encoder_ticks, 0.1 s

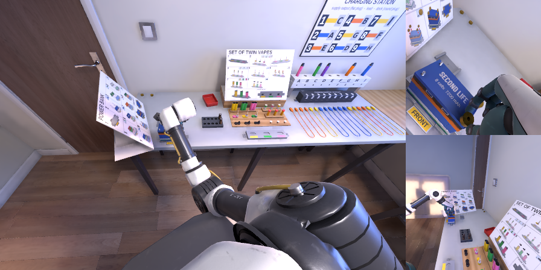R joints 30 -4 93 -13 -84 12, 580 -236 104, 2 -1 -100, 97 -25 2, 4, tips 7 33 124, 21 59 126, 7 45 70, -10 41 63, -21 40 56. Torso joints 348. Base. Head -32 47. Camera 77 -46 646, 55 -36 -75, -53 -85 2
2388,2004,3108,1899,1094,2183,4,7,33,124,21,59,126,7,45,70,-10,41,63,-21,40,56,348,0,0,2048,1683,2583

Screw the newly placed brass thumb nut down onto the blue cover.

2388,2002,3108,1897,1093,2183,0,20,48,119,19,45,120,7,45,69,-10,41,62,-21,40,56,348,0,0,2048,1684,2583
